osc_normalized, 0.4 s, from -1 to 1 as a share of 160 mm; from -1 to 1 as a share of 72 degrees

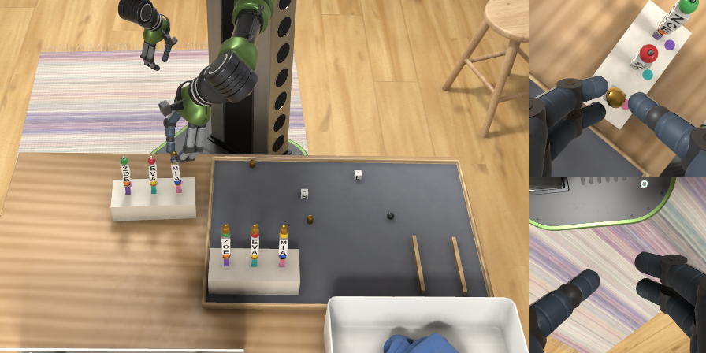R 73 -199 641, 0 -1 -100, 100 0 0, 27, tips 0 -23 145, 12 22 147, -12 22 147. L 561 359 984, 40 -11 -91, -27 -96 0, 16, tips 0 17 146, 12 -16 147, -12 -16 147. Base. Camera 1330 1181 2102, -54 -42 -73, -63 78 2

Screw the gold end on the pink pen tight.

[0.000, 0.000, 0.000, 0.000, 0.000, 0.000, 0.57, 0.000, 0.000, 0.000, 0.000, 0.000, 0.000, 0.000, 0.000, 0.000, 0.004, -0.009, -0.004, 0.004, 0.001, 0.201, 0.75, 0.000, 0.000, 0.000, 0.000, 0.000, 0.000, 0.000, 0.000, 0.000, 0.000, 0.000, 0.000]
